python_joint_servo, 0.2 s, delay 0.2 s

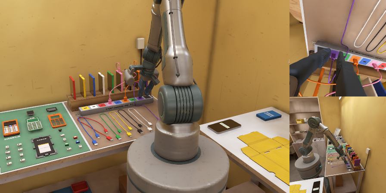R joints -3 28 119 31 17 -46, 571 65 70, 31 16 -94, -36 93 5, 21. Torso joints 171. Base. Camera -764 212 622, 91 -11 -39, -11 -99 3
arm.servo_j([-0.053, 0.486, 2.076, 0.543, 0.291, -0.809])
arm.gripper.move(0.021)
torso.move(0.171)
base.move(0.000, 0.000, 0.000)

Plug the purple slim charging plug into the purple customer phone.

arm.servo_j([-0.043, 0.486, 2.069, 0.516, 0.334, -0.793])
arm.gripper.move(0.024)
